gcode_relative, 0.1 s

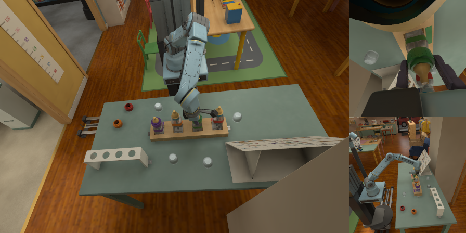R 665 95 122, 1 18 -98, -100 8 0, 49. Base. Camera 1086 75 806, -56 -10 -82, 2 99 -13

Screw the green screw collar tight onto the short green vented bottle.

G91 G1 X-2.1 Y-3.9 Z-0.1 A0.1 B0.0 C-12.1 S42.5
